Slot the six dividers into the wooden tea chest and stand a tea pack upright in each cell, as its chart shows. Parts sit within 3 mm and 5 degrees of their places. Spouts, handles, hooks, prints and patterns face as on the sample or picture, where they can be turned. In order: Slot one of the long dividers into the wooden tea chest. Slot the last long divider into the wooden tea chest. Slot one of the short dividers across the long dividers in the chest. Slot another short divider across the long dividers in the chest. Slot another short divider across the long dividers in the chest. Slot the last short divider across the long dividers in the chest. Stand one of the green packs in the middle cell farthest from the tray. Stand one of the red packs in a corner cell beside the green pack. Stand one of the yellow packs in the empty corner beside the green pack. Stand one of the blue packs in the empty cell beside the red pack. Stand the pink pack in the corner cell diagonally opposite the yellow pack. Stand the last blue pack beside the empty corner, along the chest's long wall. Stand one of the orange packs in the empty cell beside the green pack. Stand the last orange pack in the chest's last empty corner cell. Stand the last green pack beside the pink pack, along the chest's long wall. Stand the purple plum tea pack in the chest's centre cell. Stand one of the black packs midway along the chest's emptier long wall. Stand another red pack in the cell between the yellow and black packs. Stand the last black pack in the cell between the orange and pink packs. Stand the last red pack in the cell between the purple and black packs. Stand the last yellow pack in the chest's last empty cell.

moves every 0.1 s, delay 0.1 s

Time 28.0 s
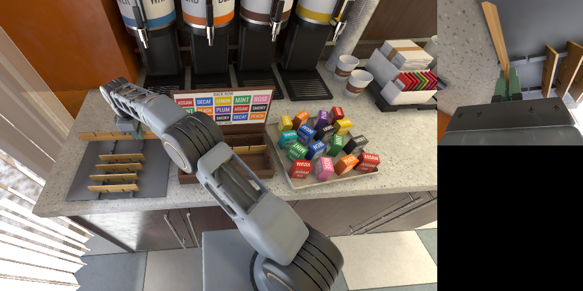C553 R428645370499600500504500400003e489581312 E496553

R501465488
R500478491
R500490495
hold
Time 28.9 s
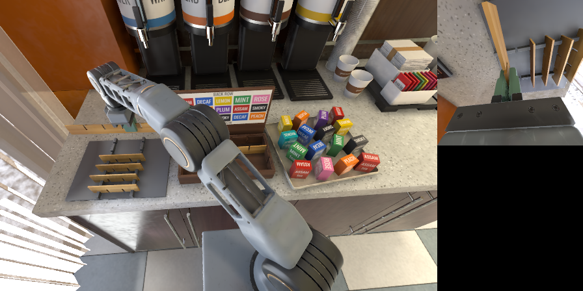C553 R430634365499600500504500400003e491574308 E496553

R528495486
R543497481
R556499480500499499500
R564500482
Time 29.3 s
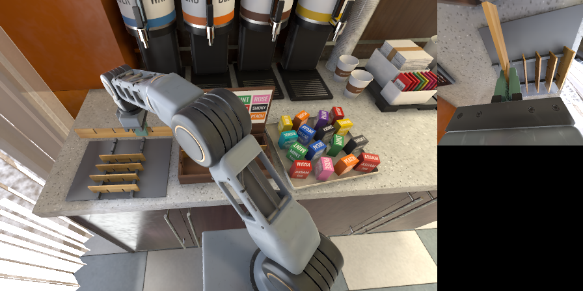C553 R448633358499600500505500400003e502558301 E496553

R568500485500499498500
R569500487
R569500489
R569500491
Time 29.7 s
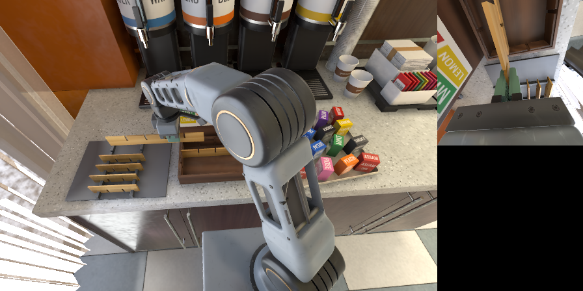C553 R476633353500600501505501400003e519545292 E496553

R569500492500499498500
R570500492
R569501492
R567503492
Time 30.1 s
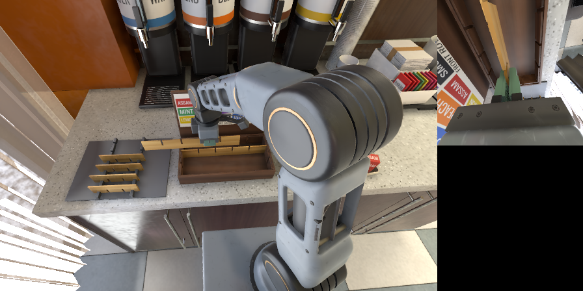C553 R501633350501600501506501400003e531539283 E496553

R558511492500499499500
R547519493
R529522496
R513519499500500499500
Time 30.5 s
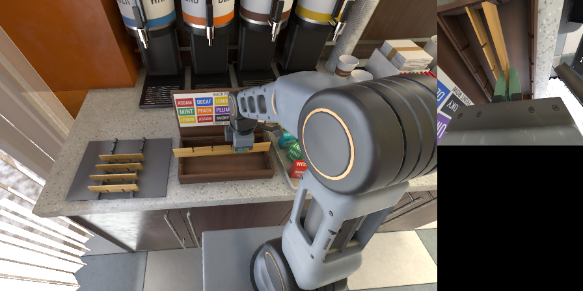C553 R521641347502600501507501400003e536538281 E496553

R504511500
hold
hold
R500500500
hold
